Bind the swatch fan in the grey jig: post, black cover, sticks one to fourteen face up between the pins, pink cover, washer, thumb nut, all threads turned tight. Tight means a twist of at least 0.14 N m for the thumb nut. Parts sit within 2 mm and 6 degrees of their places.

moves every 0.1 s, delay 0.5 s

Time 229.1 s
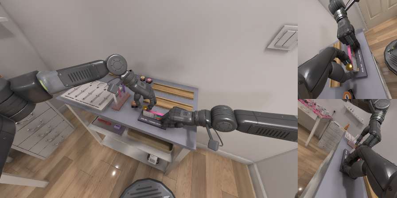C545 R521605310461591515416458533000t515544622i524551625m505551625r490543557l479541552e629552265 L496591327499600500400499493027t515475625i524433626m506433625r490460566l478460559e404543291 E492538

Rt500499500i500499500m500499500 L500499499500456500500e514502509
Rr500500501l501500500 L500499500500449500500e522510516
Rl501500501 L500498500500442499500
Rr500499502l501499502 L499498500500437500500e551488516
Rt500504499i499496499m500497498 L500498500500436500500
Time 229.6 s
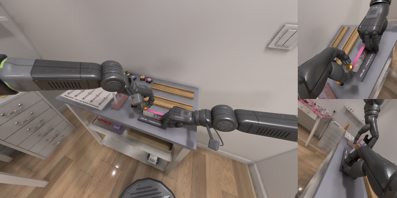C545 R521604310461591515416458533000t515544622i524551625m505550625r490542559l478541553e629552265 L496590327500600500424500434027t515475625i524433626m506433625r490460566l479461560e404527286 E492538

Rr500500499l500500499 L499499499500435501500e562486511
Rt500504499r500501497 L499499498500439501500t500496500i500504500m500503500e557489507
Rt500499500i499498499m500499499 L499499498500458501500t500494500i500506500m500505500
Rm500499500r499500500 Lt500494500i500506500m500505500
Ri499499499m500499500r500499502l500500501 L498499499500496500500t500498499i499502499m500500499
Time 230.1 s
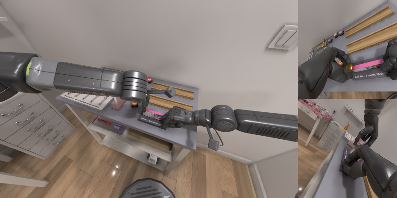C545 R521605310461591515416458533000t515544622i524551626m505550625r490541560l479540554e629552265 L496590327501600500513500401027t515475625i524433626m506433625r490460566l479461560e422525293 E492538

Rr500499502l500500502 L498499499t501494498i499503499m500501499r500500498l500499498
Rt500502500i499498499m500498499r500500502 Lr500500497l500500497
Rt500505499i499496499m500497498r500501500l501500500 L500499499500504500500t501493499i499504499m500502500
Rt500501500i500498499m500499499r500501498l500501498 L500499499500523500500t501494499r500500497l500500497
Rt500499500i500498499r500500499l500500499 L499499499500545500500r500500497e462500494
